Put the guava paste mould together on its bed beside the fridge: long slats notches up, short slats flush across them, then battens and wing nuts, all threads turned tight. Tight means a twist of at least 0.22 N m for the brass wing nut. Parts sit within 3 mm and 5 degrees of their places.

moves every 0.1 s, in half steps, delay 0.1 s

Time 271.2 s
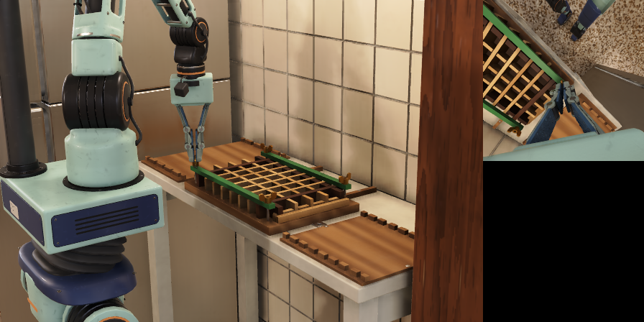C517 R470625679500600499403500475004e439491627

R498500502500386500540
R500502502500386500535
R502502502500386500500
R500500500500388500500
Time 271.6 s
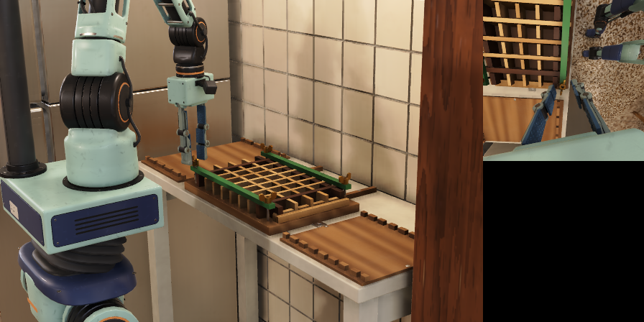C517 R469626679500600499455499411047e443491625

R500498500500388500500
R500498500500388502500
R500500500500388502500
R502500500500388500500
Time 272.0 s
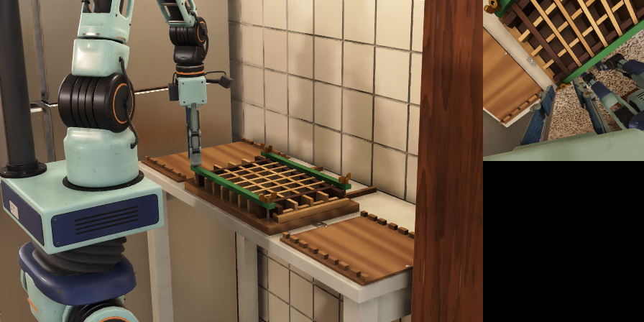C517 R469625679500600499546499411047e447491623

R500500500500388500500
R500500500500388500500
R500500500500390500500
R500498500500390500500
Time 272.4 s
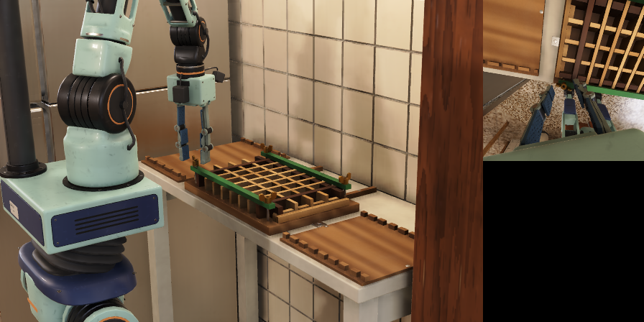C517 R469625679500600500594500465047e451491622

R500498500500390500500
R500500500500390500500
R500500500500390500500
R500500500500388500500
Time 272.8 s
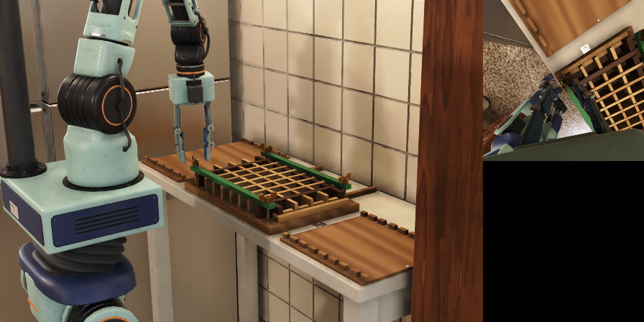C517 R469625679500600500584500555047e455491620

R500500500500388500500
R502500500498388500500
R502500500498390500500
R500500500500390500500
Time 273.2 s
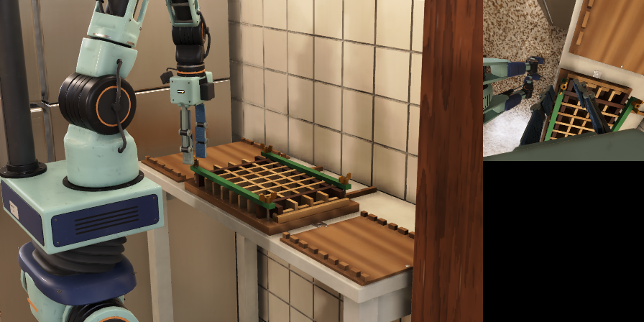C517 R469625679500600499525501597047e460492619

R500500500500388502500
R500500500500390502500e520506492
R502500500500390500500
R500500498500390500500
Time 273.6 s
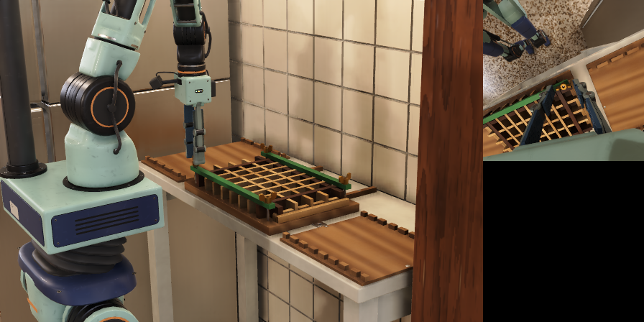C517 R469625679499600499445501584047e464494617

R500498498500388500500
R500498500500396500500
R500500500500434500500
hold
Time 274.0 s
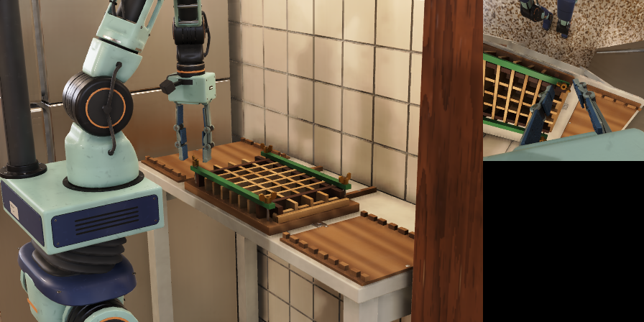C517 R469625679500600499404500528047e470495615

hold
hold
R500502502
R500504502500500500500
hold
